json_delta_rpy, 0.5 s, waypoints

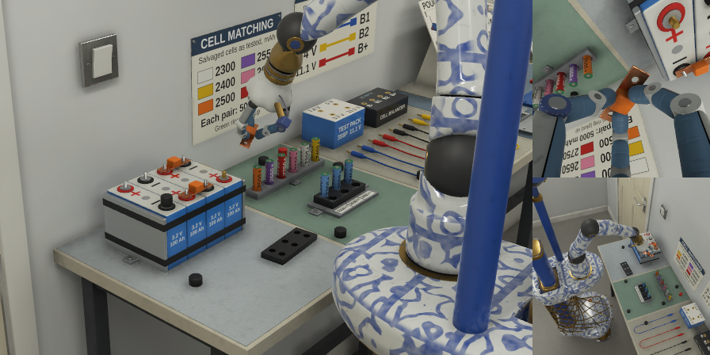R 538 -65 194, 46 -7 -88, 79 49 37, 18, tips 0 -15 144, 16 8 145, -16 8 145. Base. Camera -502 1179 853, 57 -71 -43, -77 -63 2

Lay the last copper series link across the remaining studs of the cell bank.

{"arm": {"position": {"x": 87.4, "y": 166.8, "z": 9.2}, "rotation": {"roll": 10.3, "pitch": 17.3, "yaw": -20.7}, "grip": 0.02, "thumb": {"thumb_x": 0.0, "thumb_y": 13.3, "thumb_z": -6.7}, "index": {"index_x": -20.9, "index_y": -9.2, "index_z": -12.0}, "middle": {"middle_x": 22.0, "middle_y": -9.0, "middle_z": -13.0}}, "base": {"forward": -0.2, "left": 0.0, "turn_left": 0.0}}
